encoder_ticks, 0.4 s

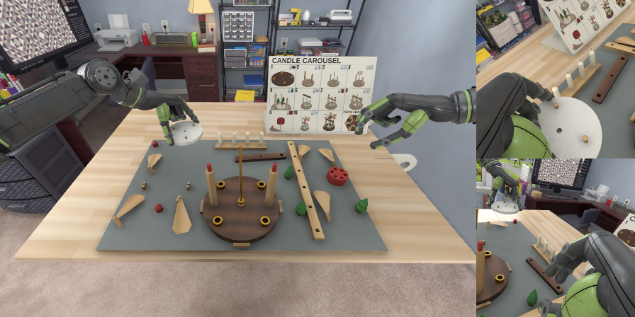R joints 68 74 -48 93 -50 65 159, 471 -285 239, -3 55 -84, 72 59 37, 27, tips 15 26 124, 24 68 125, 7 68 126, -10 40 66, -22 39 59. L joints 92 45 -82 78 107 -57 7, 590 153 175, -13 -36 -92, -87 49 -7, 66, tips 15 8 124, 15 -101 125, 7 -45 63, -10 -42 56, -22 -42 51. Torso joints 425. Base. Head 0 42. Camera 107 -1 501, 74 0 -67, 0 -100 0
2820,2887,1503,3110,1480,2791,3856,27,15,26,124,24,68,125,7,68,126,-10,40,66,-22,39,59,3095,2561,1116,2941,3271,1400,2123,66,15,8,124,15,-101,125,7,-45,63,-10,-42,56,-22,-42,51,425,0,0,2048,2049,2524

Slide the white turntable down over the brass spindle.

2819,2888,1503,3111,1481,2791,3856,26,15,26,124,24,67,125,7,68,126,-10,40,65,-21,39,59,3104,2526,1172,2924,3361,1274,1972,50,16,-14,127,15,-79,128,7,-45,63,-10,-43,56,-21,-42,51,425,0,0,2048,2049,2524
